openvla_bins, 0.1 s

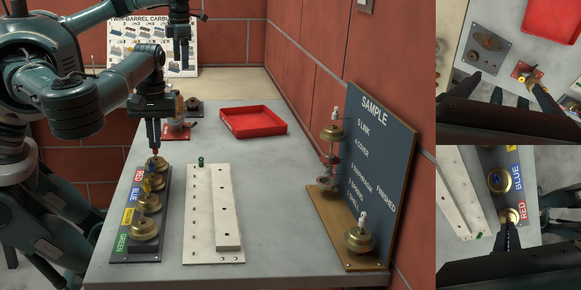R -154 -6 1004, 1 91 42, -100 2 -3, 4. L -120 -274 1339, 0 91 41, 30 39 -87, 110. Base. Camera 504, 0 -91 -41

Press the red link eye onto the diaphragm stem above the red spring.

128 130 129 128 128 128 0 128 128 128 128 128 128 255 128 128 128
